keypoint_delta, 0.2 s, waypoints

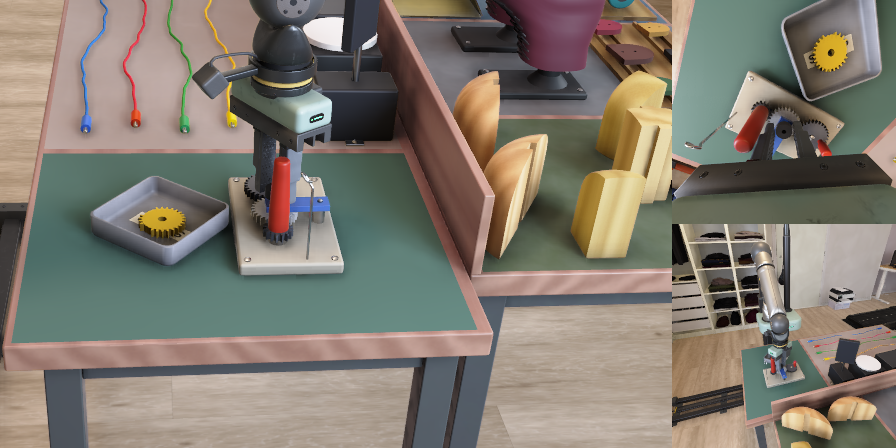R -19 583 1003, 0 100 0, -67 0 74, 26. Camera 642, 4 53 85, 100 -8 0

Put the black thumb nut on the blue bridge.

R500501500504500498497500504
